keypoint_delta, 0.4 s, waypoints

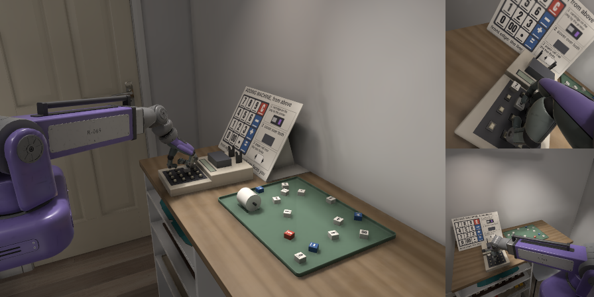R -168 508 1187, -16 99 0, 92 15 36, 14, tips 17 24 104, 17 71 104, 7 36 85, -8 30 74, -18 32 65. Base. Camera 558, -1 34 94, 100 4 0

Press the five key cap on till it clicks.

R499511499495500497504502500t500500501i499501502m500501501r500501504l500501505 B500500500
